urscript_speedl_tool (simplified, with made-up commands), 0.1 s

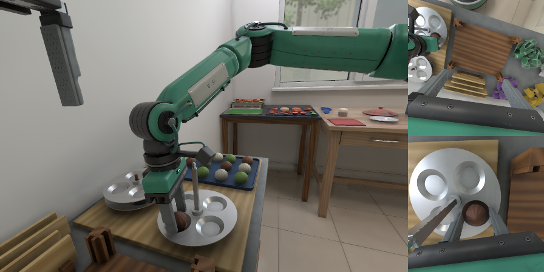R -73 283 332, 9 100 -2, -20 0 -98, 52. L -157 12 144, 0 100 0, -27 0 -96, 110. Base. Camera 1164, -2 31 95, 100 5 0

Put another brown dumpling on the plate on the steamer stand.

right: speedl(in_tool([0.011, -0.005, -0.133, 0.03, -0.02, 0.00]), a=5)
right: rq_move(135)
left: speedl(in_tool([0.000, 0.000, 0.000, 0.00, 0.00, 0.00]), a=5)
left: rq_move(0)
set_base([0.000, 0.000, 0.00])
